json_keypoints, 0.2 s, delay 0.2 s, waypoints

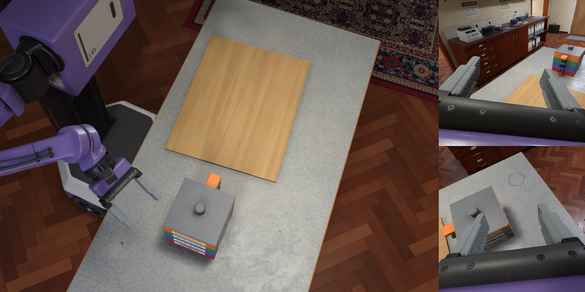R 476 -397 1056, 77 -19 -61, -23 -97 0, 78. L 460 287 1146, 73 -67 -7, -66 -69 -28, 94. Base. Camera 762 -656 2101, -17 41 -89, 90 43 3
{"right": {"points": [383.4, -374.8, 1128.6, 487.6, -349.7, 1055.7, 464.8, -444.5, 1055.8]}, "left": {"points": [371.7, 368.4, 1154.3, 422.0, 247.8, 1130.3, 497.7, 327.0, 1161.8]}, "base": [0.0, 0.0, 0.000]}

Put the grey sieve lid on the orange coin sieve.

{"right": {"points": [381.3, -378.4, 1129.8, 485.7, -351.4, 1057.0, 462.6, -449.2, 1057.0]}, "left": {"points": [371.9, 368.5, 1154.1, 422.3, 247.9, 1130.0, 497.9, 327.2, 1161.5]}, "base": [-0.2, 0.0, 0.000]}
